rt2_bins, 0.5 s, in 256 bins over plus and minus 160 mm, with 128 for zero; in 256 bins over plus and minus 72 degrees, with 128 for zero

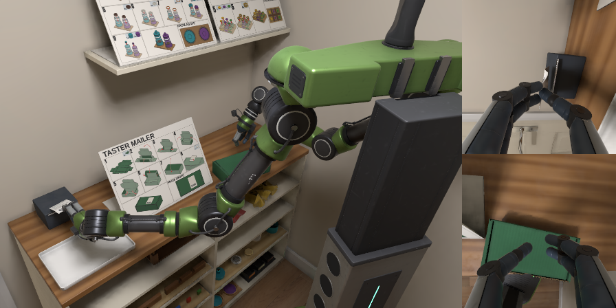R 637 118 1007, 27 6 -96, 54 -83 10, 20, tips 0 -19 145, 12 18 147, -12 18 147. L 395 818 980, 88 46 -11, -10 -5 -99, 0, tips 0 9 145, 12 -3 145, -12 -3 146. Base. Camera -606 627 1845, 77 -29 -56, -31 -95 6

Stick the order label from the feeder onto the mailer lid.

0 128 128 128 128 128 128 215 128 128 128 128 128 128 128 128 128 120 105 178 120 139 139 255 128 128 128 128 129 128 128 129 128 128 128 128
